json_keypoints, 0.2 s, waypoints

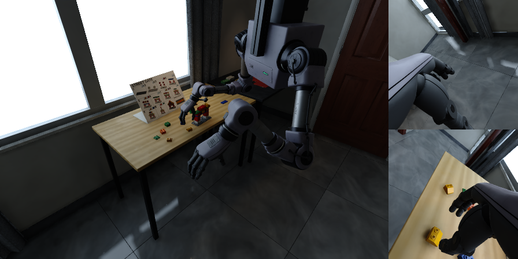R 353 -311 85, 0 0 -100, 96 29 0, 55, tips 15 12 124, 24 82 126, 5 83 125, -11 40 66, -27 38 59. L 460 340 288, 0 0 -100, -100 0 0, 96, tips 15 12 123, 26 -105 124, 5 -106 125, -16 -106 122, -40 -102 103. Base. Camera 651 831 789, -24 -80 -55, -96 29 -1
{"right": {"points": [353.1, -310.6, 204.5, 316.7, -321.9, 84.7, 388.8, -300.0, 84.4], "thumb": [15.0, 11.8, 124.3], "index": [23.6, 81.8, 125.8], "middle": [5.0, 82.5, 125.5], "ring": [-11.3, 40.2, 65.7], "little": [-27.0, 37.6, 59.3]}, "left": {"points": [460.1, 339.9, 407.8, 402.2, 339.8, 287.8, 518.2, 339.8, 287.8], "thumb": [15.0, 12.0, 123.1], "index": [25.9, -105.4, 124.4], "middle": [5.0, -106.2, 125.3], "ring": [-16.1, -106.3, 121.7], "little": [-39.7, -102.0, 103.2]}, "base": [0.0, 0.0, 0.000]}

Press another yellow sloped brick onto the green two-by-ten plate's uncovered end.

{"right": {"points": [348.9, -311.5, 180.9, 312.4, -322.5, 61.0, 384.8, -301.2, 60.8], "thumb": [15.1, 12.0, 124.3], "index": [23.7, 81.3, 125.9], "middle": [5.0, 82.6, 125.5], "ring": [-11.5, 40.2, 65.8], "little": [-27.6, 37.4, 58.8]}, "left": {"points": [459.9, 340.1, 407.8, 402.0, 340.0, 287.8, 518.0, 340.0, 287.9]}, "base": [0.1, 0.0, 0.000]}
